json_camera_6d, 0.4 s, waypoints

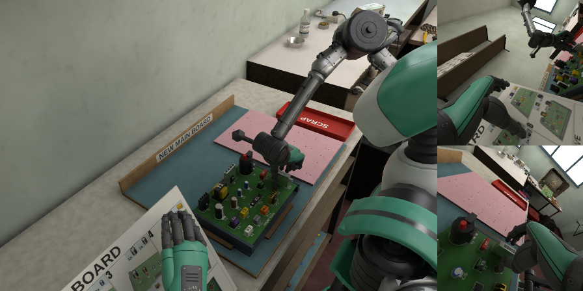R 178 79 974, 6 72 69, 59 -58 56, 32, tips 15 24 124, 24 70 125, 6 71 125, -10 41 62, -21 39 56. L -71 194 630, -37 2 93, -15 98 -8, 96, tips 15 12 123, 21 -106 124, 4 -106 125, -13 -107 122, -28 -104 102. Base. Camera 765, -3 -78 -63
{"right": {"position": [0.178, 0.079, 0.974], "rotation": [-0.805, -0.371, 0.464, 0.590, -0.581, 0.560], "gripper": 0.032, "thumb": [0.015, 0.024, 0.124], "index": [0.024, 0.070, 0.125], "middle": [0.006, 0.071, 0.125], "ring": [-0.010, 0.041, 0.062], "little": [-0.021, 0.039, 0.056]}, "left": {"position": [-0.071, 0.194, 0.630], "rotation": [0.914, 0.173, 0.367, -0.154, 0.985, -0.080], "gripper": 0.096, "thumb": [0.015, 0.012, 0.123], "index": [0.021, -0.106, 0.124], "middle": [0.004, -0.106, 0.125], "ring": [-0.013, -0.107, 0.122], "little": [-0.028, -0.104, 0.102]}, "base": [0.000, 0.000, 0.000]}

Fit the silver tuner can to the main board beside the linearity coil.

{"right": {"position": [0.178, 0.039, 0.943], "rotation": [-0.805, -0.371, 0.464, 0.590, -0.581, 0.560], "gripper": 0.032, "thumb": [0.015, 0.024, 0.124], "index": [0.024, 0.070, 0.126], "middle": [0.005, 0.071, 0.125], "ring": [-0.010, 0.042, 0.065], "little": [-0.021, 0.039, 0.058]}, "left": {"position": [-0.071, 0.194, 0.630], "rotation": [0.914, 0.173, 0.367, -0.154, 0.985, -0.080], "gripper": 0.096, "thumb": [0.015, 0.012, 0.123], "index": [0.021, -0.106, 0.124], "middle": [0.004, -0.106, 0.125], "ring": [-0.013, -0.107, 0.122], "little": [-0.028, -0.104, 0.102]}, "base": [0.000, 0.000, 0.000]}
